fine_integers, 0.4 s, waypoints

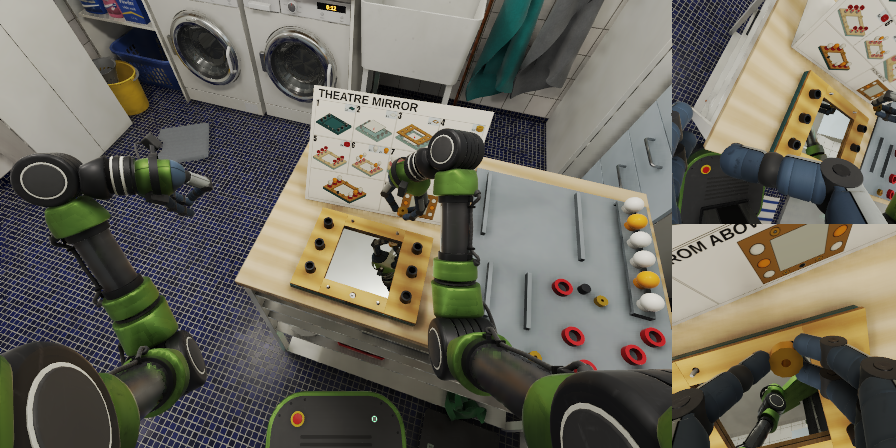R 562 -159 104, -1 -4 -100, -49 -87 4, 15, tips 0 -17 145, 12 15 146, -12 15 146. L 496 240 249, 36 -46 -81, 5 -86 51, 30, tips 0 -27 116, 12 -74 147, -12 -73 147. Base. Head 0 57. Camera 103 1 756, 54 0 -84, 0 -100 0
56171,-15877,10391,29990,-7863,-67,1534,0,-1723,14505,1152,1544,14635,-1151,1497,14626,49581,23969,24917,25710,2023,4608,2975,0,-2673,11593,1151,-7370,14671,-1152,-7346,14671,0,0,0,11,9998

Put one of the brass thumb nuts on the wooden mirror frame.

57624,-4883,7942,30926,-3263,-65,34,0,-1471,14407,1151,1296,14539,-1152,1249,14527,49576,23962,24922,25774,2022,4513,3003,0,-2686,11573,1152,-7379,14664,-1151,-7314,14659,2,8,2,-129,9964
